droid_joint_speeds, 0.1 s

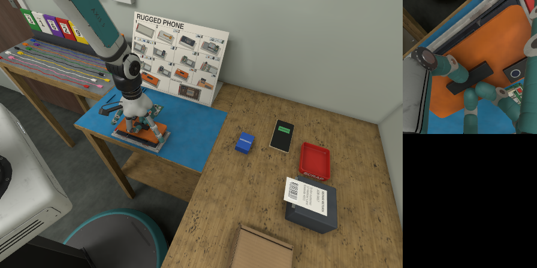R joints -16 32 128 0 20 -6, 439 109 49, 0 0 -100, 93 37 0, 16, tips 0 -17 133, 100 -32 140, 8 13 132, -8 13 132, -100 -33 140. Torso joints 743. Base. Camera 235 -355 604, 47 40 -79, 69 -72 4

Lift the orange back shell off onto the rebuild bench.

[0.31, 0.19, -0.41, 0.00, 0.23, -0.31, 1.00, 0.000, 0.000, 0.000, 0.000, 0.000, 0.000, 0.000, 0.000, 0.000, -0.010, 0.009, 0.010, 0.000, 0.000, 0.000, 0.000, 0.000, 0.000, 0.00]
